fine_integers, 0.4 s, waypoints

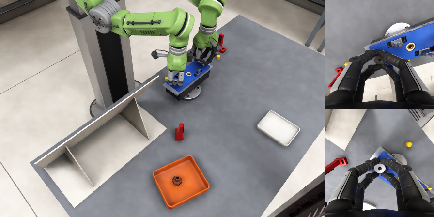R 508 -84 120, 0 0 -100, -66 75 0, 2, tips 19 -9 147, 18 9 148, -18 10 148, -18 -9 148. L 505 77 119, 0 0 -100, -36 -93 0, 0, tips 19 0 144, 18 -7 148, -18 -1 144, -18 8 148. Base. Camera 948 -594 828, -43 43 -80, 70 71 1
50755,-8376,11985,11055,-29399,19,178,1865,-875,14718,1842,903,14776,-1842,969,14775,-1842,-914,14756,50531,7700,11863,-30873,5751,42,0,1926,-2,14413,1842,-692,14763,-1842,-127,14365,-1842,774,14779,0,0,0

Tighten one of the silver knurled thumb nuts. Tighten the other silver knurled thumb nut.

50723,-8345,11921,-989,-31374,14,0,1872,940,13769,1842,-1700,13333,-1842,-1615,13333,-1842,1614,13392,50505,7705,11912,-30869,5773,36,0,1827,-877,13922,1842,1545,13492,-1842,1270,13666,-1842,-1528,13479,-13,-11,-2
